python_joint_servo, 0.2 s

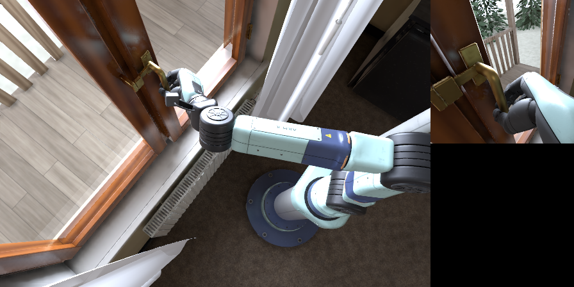R joints 70 7 5 88 -57 50 130, 158 -589 1213, 28 -71 -65, -90 -43 7, 2, tips 18 38 122, 21 52 122, 4 58 123, -12 56 121, -28 59 109. Camera 352 -268 1895, -22 -17 -96, -61 80 -1
arm.servo_j([1.219, 0.120, 0.088, 1.528, -0.990, 0.873, 2.261])
arm.gripper.move(0.002)
arm.move_thumb(0.018, 0.038, 0.122)
arm.move_index(0.021, 0.052, 0.122)
arm.move_middle(0.004, 0.058, 0.123)
arm.move_ring(-0.012, 0.056, 0.121)
arm.move_little(-0.028, 0.059, 0.109)

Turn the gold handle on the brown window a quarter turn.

arm.servo_j([1.201, 0.127, 0.069, 1.541, -1.133, 0.929, 2.200])
arm.move_thumb(0.015, 0.039, 0.122)
arm.move_index(0.021, 0.056, 0.124)
arm.move_middle(0.004, 0.059, 0.125)
arm.move_ring(-0.012, 0.055, 0.120)
arm.move_little(-0.028, 0.058, 0.109)
